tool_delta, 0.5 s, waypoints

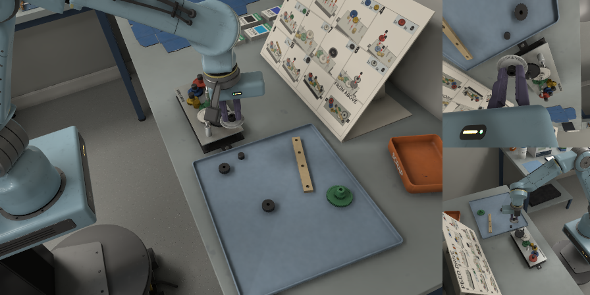R -44 472 531, 1 100 1, -100 1 -3, 15. Base. Camera 589, -9 73 68, 99 12 0

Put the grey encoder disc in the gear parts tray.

R586463564500501500494 B500500500
